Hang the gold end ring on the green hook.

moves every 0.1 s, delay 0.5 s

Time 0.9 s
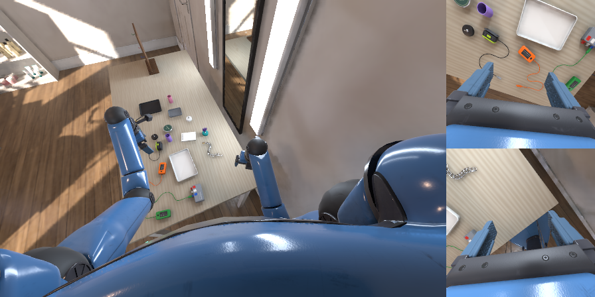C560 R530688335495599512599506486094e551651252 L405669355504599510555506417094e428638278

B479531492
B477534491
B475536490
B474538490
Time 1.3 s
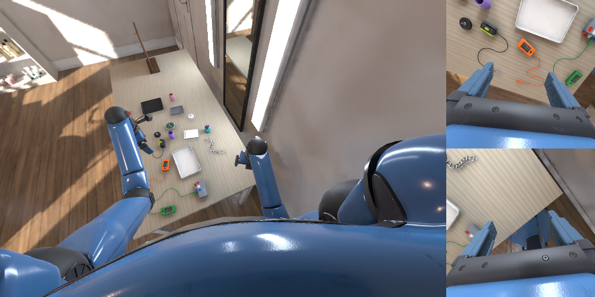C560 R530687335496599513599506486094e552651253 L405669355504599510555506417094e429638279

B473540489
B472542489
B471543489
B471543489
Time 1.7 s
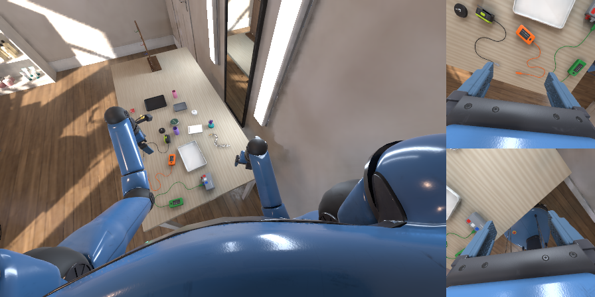C560 R530687335496599513599506486094e553651255 L405669355504599510555506417094e431638280

B471543488
B471543489
B471542489
B472541489
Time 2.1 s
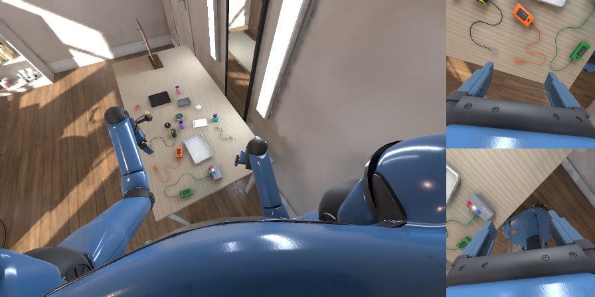C560 R530687335496599513599506486094e552651253 L405669355504599510555506417094e429638279

B473540489
B475537490
B477535491
B479532492
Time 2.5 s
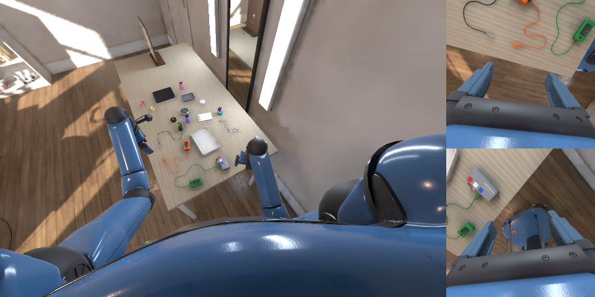C560 R530687335496599513599506486094e552651254 L405669355504599510555506417094e429638279

L501500501 B480529493
B482525493
B485522494
B487519495
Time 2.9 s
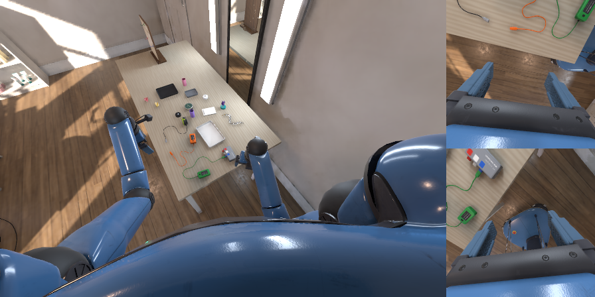C560 R530687336496599513599506486094e552651254 L406669355504599510555506417094e430638279

B490514496
B493510497
B496506499
B499503500
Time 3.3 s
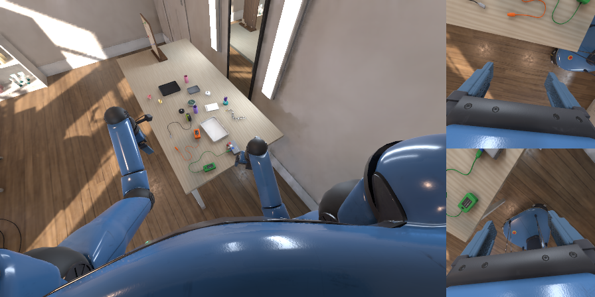C560 R530687336496599513599506486094e552651254 L406669355504599510555506417094e430638279

B502505500
B505512499
B507521498
B510528498
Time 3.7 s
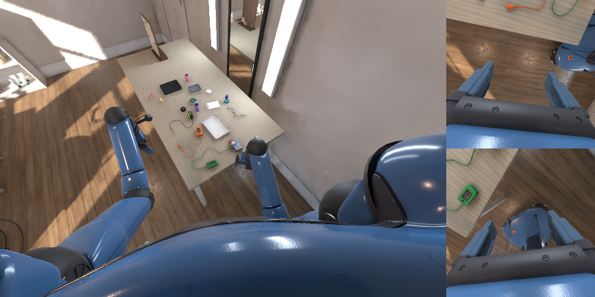C560 R530687336496599513599506486094e552651254 L406669355504599510555506417094e430638279

B512535497
B514542497
B517548496
B519552495
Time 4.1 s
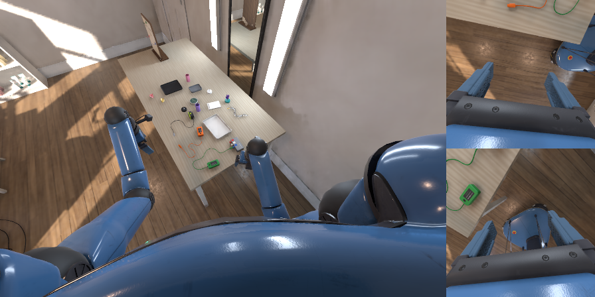C560 R529688335495599513599507486094e550651253 L404668355503599510555506417094e427638279

B520556495
B521560495
B523563495
B523564495
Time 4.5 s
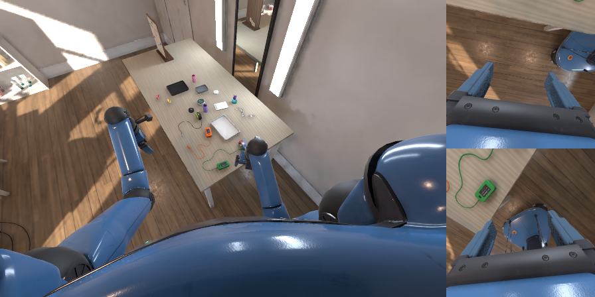C560 R530687336496599513599506486094e552651254 L405669355504599510555506417094e429638279

B523565495
B523565495
B523564495
B522562495
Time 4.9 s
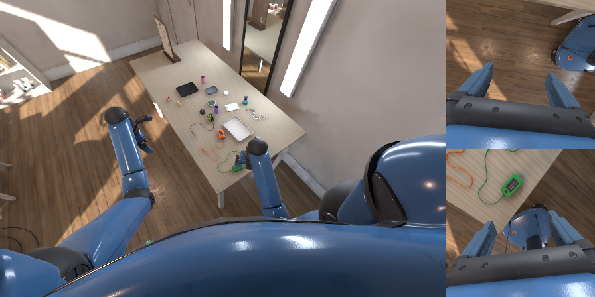C560 R530687335496599513599506486094e551651253 L405669355504599510555506417094e429638279

B521558495
B519554496
B518550496
B516545496
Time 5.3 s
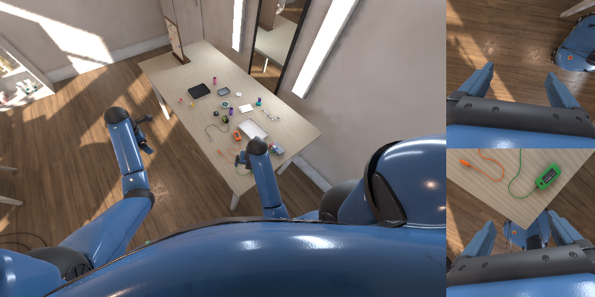C560 R530687335496599513599506486094e552651253 L406669355504599510555506417094e430638279

B513539497
B511532498
B509524498
B506517498
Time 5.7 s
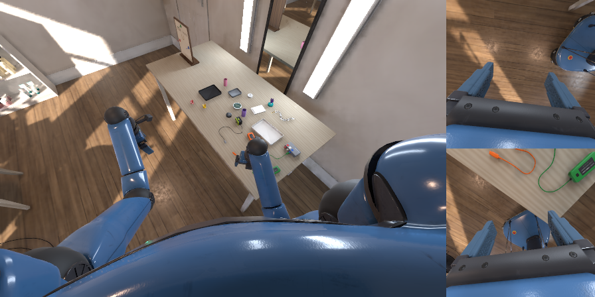C560 R530687335496599513599506486094e553651253 L406669355504599510555506417094e430638279

B503509499
hold
B502500500
B504500500
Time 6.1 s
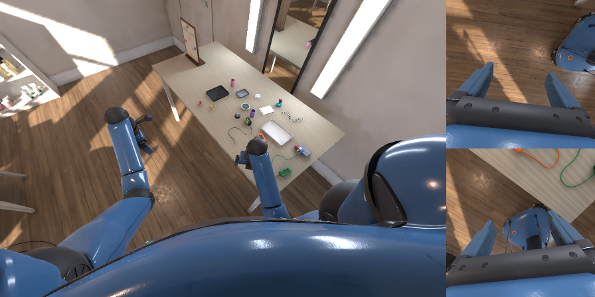C560 R531687335496599513599506486094e553651253 L406669355504599510555506417094e431638279

B507501500
B509501500
B512501499
B514501499
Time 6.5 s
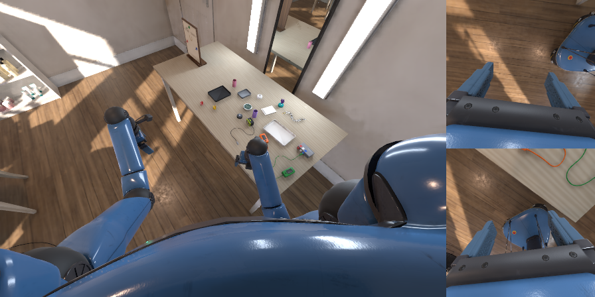C560 R530687335496599513599506486094e552651254 L405669355504599510555506417094e429638279

B516502499
B518502499
B520502499
B522502499
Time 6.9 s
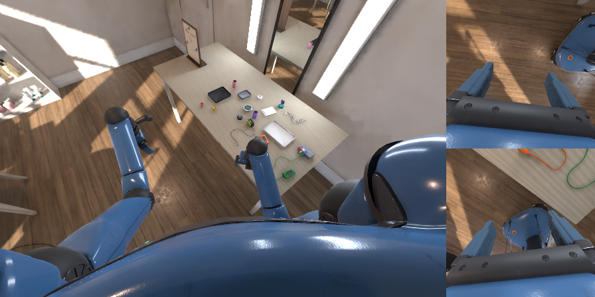C560 R530687335496599513599506486094e552651254 L406669355504599510555506417094e430638279

B524502499
B526502499
B527503498
B529503498
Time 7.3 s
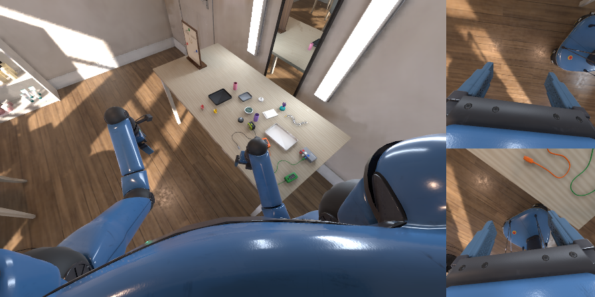C560 R530687336496599513599506486094e552651253 L405668355504599510555506417094e429638278

B531503498
B532503498
B533503498
B534503499
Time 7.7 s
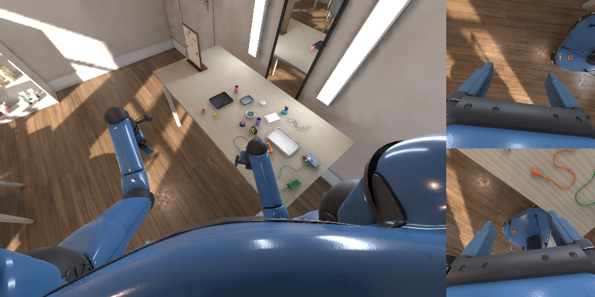C560 R530687335496599513599506486094e552651253 L405669355504599510555506417094e429638279

B536503498
B536503498
B537503498
B538504498
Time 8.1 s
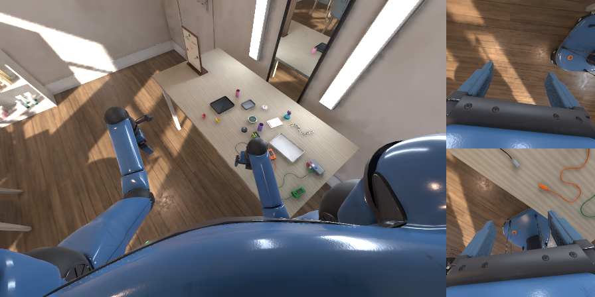C560 R530687335496599513599506486094e552651254 L405669355504599510555506417094e429638279

B539504498
B538504498
B538503498
B538503498
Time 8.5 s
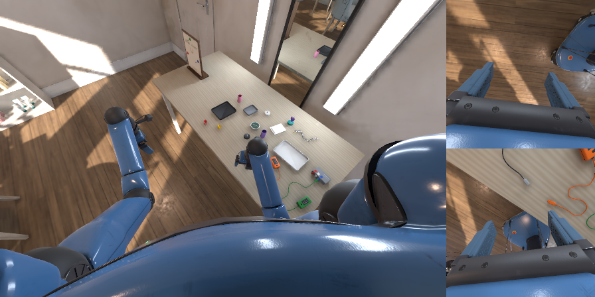C560 R530687335496599513599506486094e552651253 L405669355504599510555506417094e429638279

B538504498
B538504498
B538503498
B538503498
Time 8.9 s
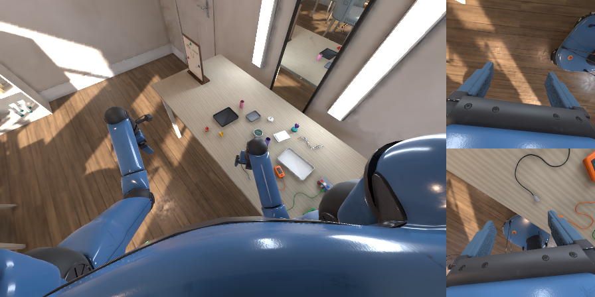C560 R530687335496599513599506486094e552651253 L406669355504599510555506417094e430638278

B536504498
B535504498
B534503498
B533503498
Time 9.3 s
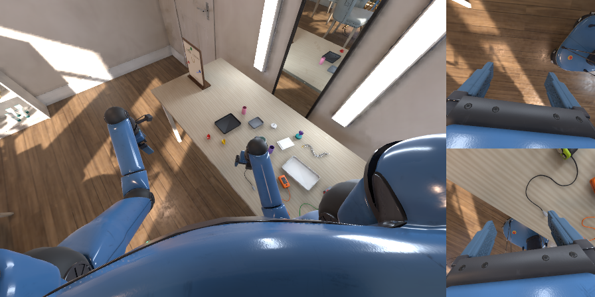C560 R530687335496599513599506486094e552651254 L405669355504599510555506417094e429638279

B532503498
B531503498
B529502498
B527502499
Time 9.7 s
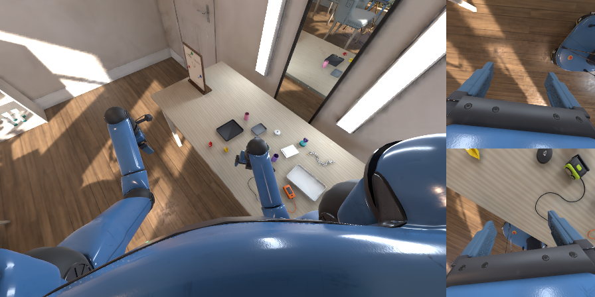C560 R530687335496599513599506486094e552651253 L406669355504599510555506417094e429638279

B526503499
B524503499
B522502499
B519501499
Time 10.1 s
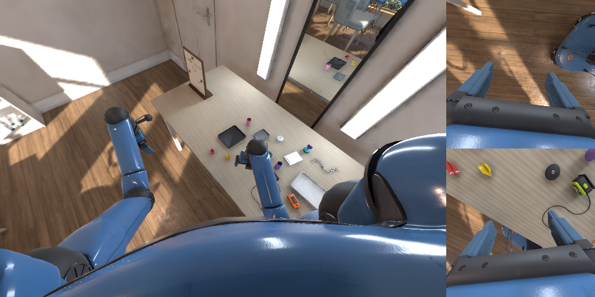C560 R530687335496599513599506486094e552651253 L405669355504599510555506417094e429638278

B517501499
B516502499
B514502499
B511501499
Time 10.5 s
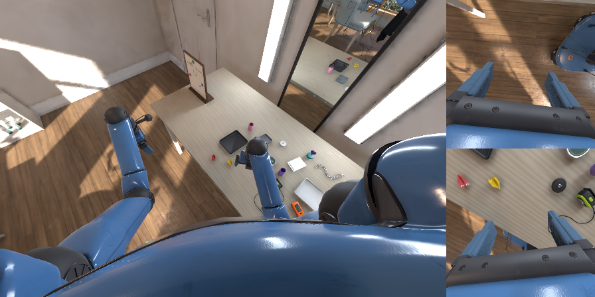C560 R530687335496599513599506486094e552651253 L406669355504599510555506417094e429638279

B508500499
B506501500
B504501500
hold
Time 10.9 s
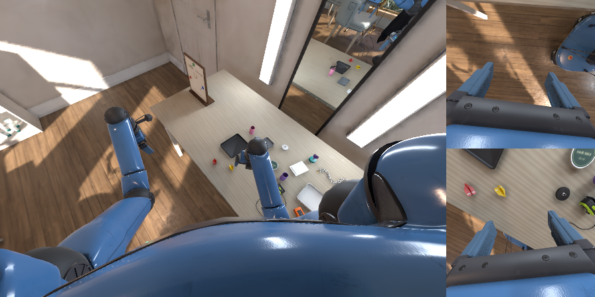C560 R530687335496599513599506486094e552651253 L405669355504599510555506417094e429638278

R500499499
hold
hold
hold
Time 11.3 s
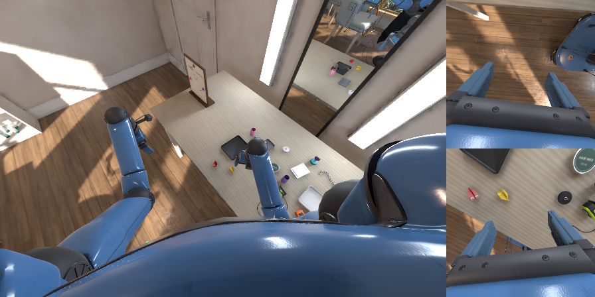C560 R530687335496599513599506486094e552651253 L405669355504599510555506417094e429638278

R505500500500504500500
R511501500500510500500
R520502500500518501500
R528502499500526501500
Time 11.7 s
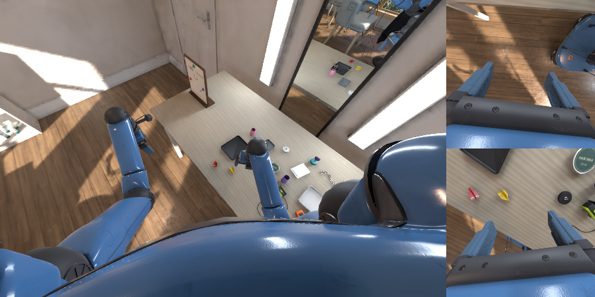C560 R530687335496599513599506486094e552651254 L405669355504599510555506417094e429638279

R536503499500533501500
R542504500500538501500
R545504500501541501500
R545504499502542501500
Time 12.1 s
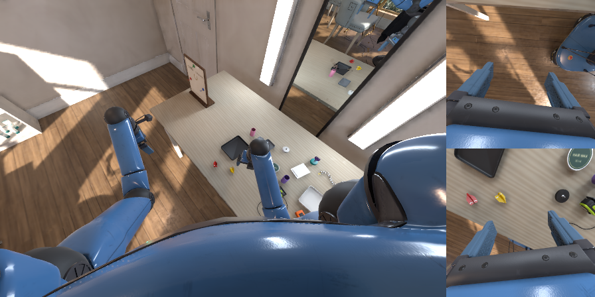C560 R535688335497599513595507470094e552651252 L405669355504599510555506417094e429638279

R545504499502541501500
R545504499503541501500
R546504500504541501500
R546504500504541501500
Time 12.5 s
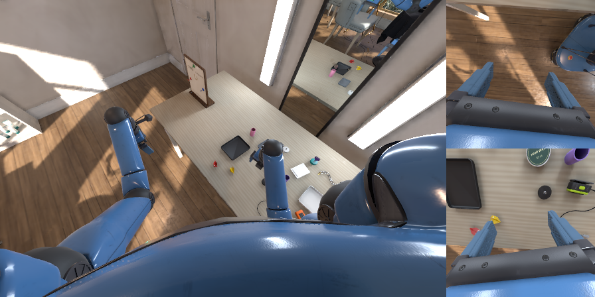C560 R553689335502599514565509424094e551651250 L405669355504599510555506417094e429638279

R545503500505541502500
R545503500506541502500
R545504500506541501500
R546504500506541501500
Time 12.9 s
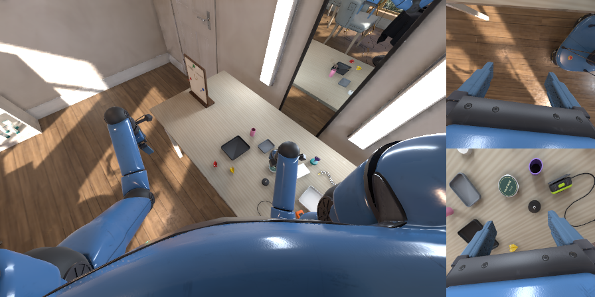C560 R573691335508599515507514401094e549651251 L405669355504599510555506417094e429638279

R546503500507541502500
R546503500508541502500
R545503500509540502500
R545504500509540502500
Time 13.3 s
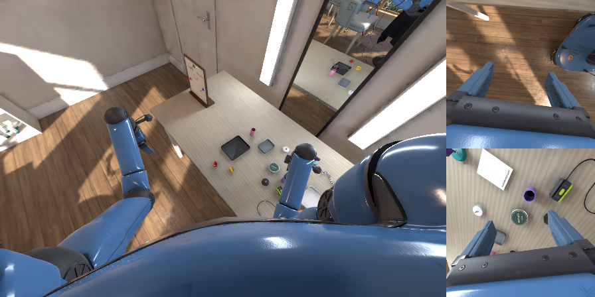C560 R593693335515598516447521418094e550651255 L405669355504599510555506417094e429638279

R544507500510540502500
R542511500511540502500
R539517500511540502500
R538522500512540502484
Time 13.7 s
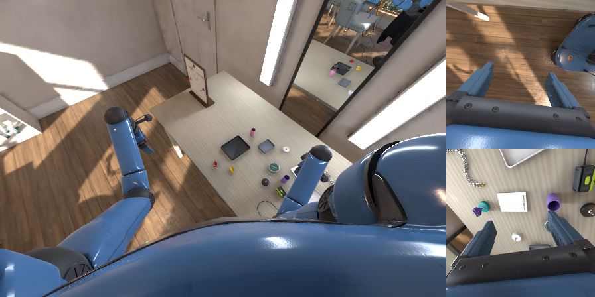C560 R613695335521596516409525467094e554651262 L405669355504599510555506417094e429638279

R537524500512539502500
R535525500513538503467
R530522500512533502500
R525518500510527501469
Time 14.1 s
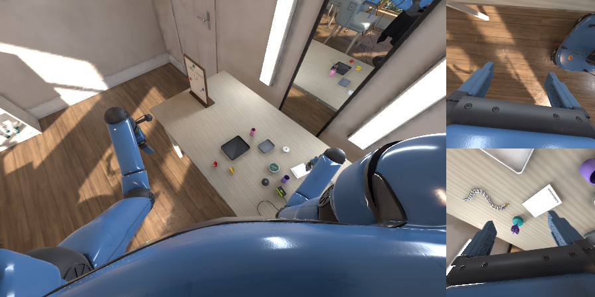C560 R631700335527595517407521530094e560650267 L405669355504599510555506417094e429638279

R518512501507519501500
R510508500504512501500
R505503500502506500500
R501501500
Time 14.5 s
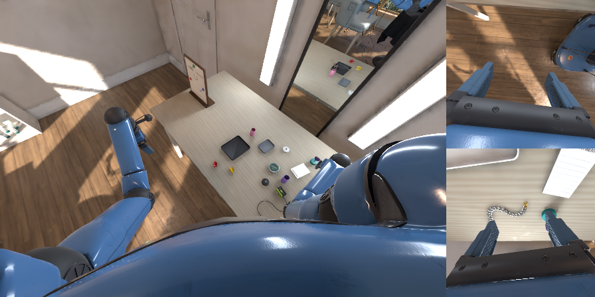C560 R646711335533593517438507578071e568648272 L405669355504599510555506417094e429638279

hold
hold
R500504502500500500497
R501509506500500500489
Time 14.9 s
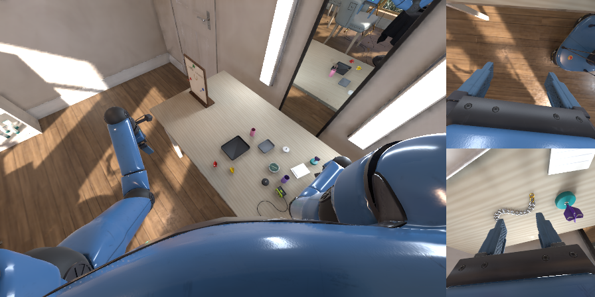C560 R652715335535592517456500590055e571647274 L405669355504599510555506417094e429638279

R502515510
R503520514500500500480
R503524516
R503523515500501500497
R502517511
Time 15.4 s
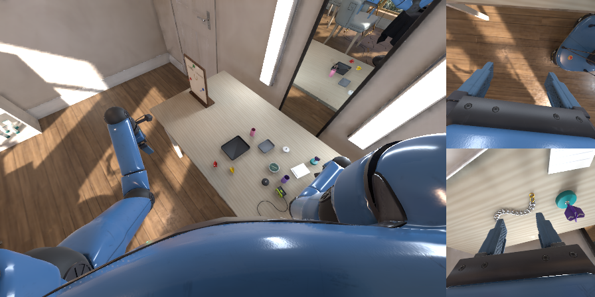C560 R652716336535592517456500590055e572647275 L405669355504599510555506417094e429638279

R501510507
R501504503
hold
hold
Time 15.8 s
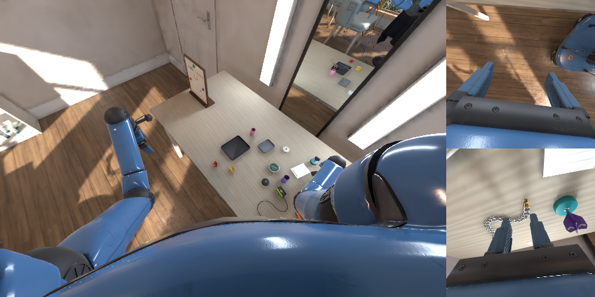C560 R654726342535592517457500590032e578643283 L405669355504599510555506417094e429638279

hold
hold
R499502499
R499504499
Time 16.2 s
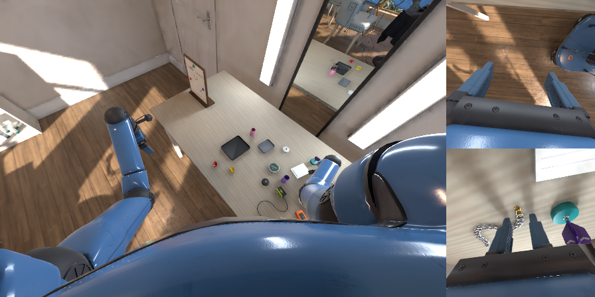C560 R654730345535592517457500590032e581641285 L405669355504599510555506417094e429638279

R499504499
R499503499501500500500
R499503499
R499503499
